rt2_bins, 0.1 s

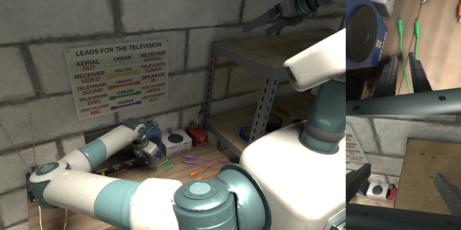R 551 -330 621, 79 14 -59, 7 -99 -14, 128. L 625 82 60, 15 -37 -92, -93 -37 0, 23. Base. Camera -127 425 817, 74 -43 -52, -48 -87 3

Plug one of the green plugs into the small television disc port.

0 128 128 128 128 128 128 0 129 125 121 128 128 126 210 128 128 128
